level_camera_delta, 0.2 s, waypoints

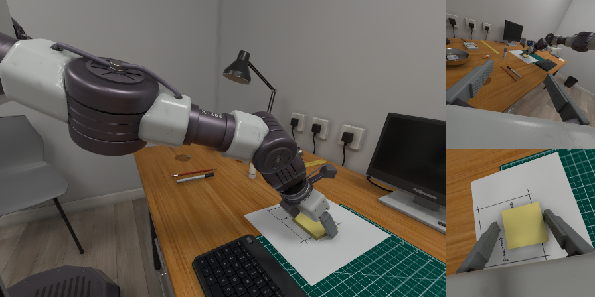R 243 330 421, 57 77 30, 46 0 -89, 90. L -368 142 757, 92 7 -37, -37 -5 -93, 104. Camera 348, 1 34 94, 100 -4 0

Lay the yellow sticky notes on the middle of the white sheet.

R499495498500500500501 L500500500500500500500
